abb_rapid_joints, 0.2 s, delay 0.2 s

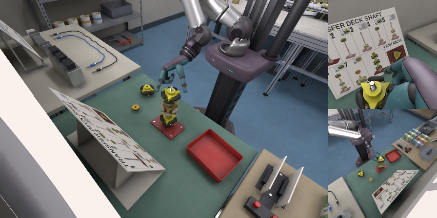R joints 68 65 88 134 50 -55 -37, 512 49 221, 40 52 -75, 79 -61 0, 65, tips 15 -8 124, 15 100 125, 6 44 74, -10 40 66, -21 39 59. Torso joints 697. Camera 852 410 655, -44 -51 -74, -79 61 4
MoveAbsJ [67.7,64.8,87.6,134.0,49.7,-54.5,-36.6], vmax, fine, tool0;
g_MoveTo 65.4;
Set_thumb [15.1,-8.4,123.9];
Set_index [15.3,100.3,125.5];
Set_middle [6.1,43.7,74.0];
Set_ring [-10.0,40.0,65.7];
Set_little [-21.1,38.7,59.2];
Set_torso [696.8];

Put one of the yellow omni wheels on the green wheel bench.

MoveAbsJ [65.2,66.0,86.4,133.1,48.3,-56.1,-35.7], vmax, fine, tool0;
g_MoveTo 65.5;
Set_index [15.0,101.7,124.9];
Set_middle [6.1,43.7,73.9];
Set_ring [-10.1,40.0,65.9];
Set_little [-20.7,38.8,58.8];
